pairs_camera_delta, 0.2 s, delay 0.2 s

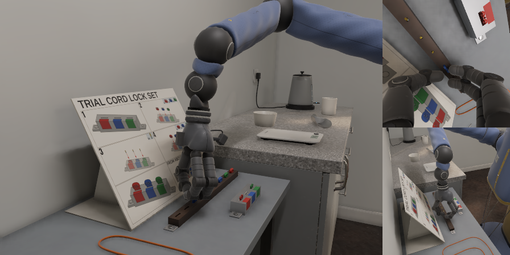R 0 165 769, -9 100 3, 42 6 -90, 8, tips 0 -16 159, 15 14 160, -15 14 160. Camera 334, 1 -98 -18

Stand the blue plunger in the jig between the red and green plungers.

position x=+0 y=+7 z=+2 grip=+1 thumb thumb_x=+0 thumb_y=+0 thumb_z=+1 index index_x=+0 index_y=+0 index_z=-1 middle middle_x=+0 middle_y=+0 middle_z=+0
